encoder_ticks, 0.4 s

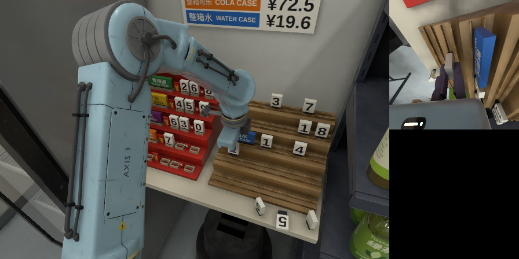R joints -18 40 -29 104 12 50 53, 568 -19 124, 0 -1 -100, 100 0 0, 11. Torso joints 576. Base. Camera 78 -176 678, 63 36 -69, 41 -91 -11
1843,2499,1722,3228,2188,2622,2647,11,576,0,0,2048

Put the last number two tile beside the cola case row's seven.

1691,2505,1710,3202,2184,2652,2786,7,576,0,0,2048
